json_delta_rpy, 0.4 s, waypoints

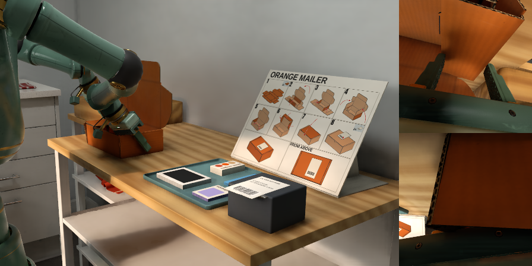R 509 -28 25, 58 -14 -81, -5 98 -20, 22. L 504 202 86, 50 1 -87, -5 100 -1, 63. Base. Camera -161 -1230 375, 58 79 -22, 80 -59 0

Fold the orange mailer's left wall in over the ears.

{"right": {"position": {"x": 3.0, "y": -2.3, "z": -8.2}, "rotation": {"roll": -0.2, "pitch": -1.4, "yaw": -0.2}}, "left": {"position": {"x": 2.8, "y": -11.9, "z": -20.9}, "rotation": {"roll": 1.8, "pitch": -5.4, "yaw": -0.7}, "grip": 0.38}}
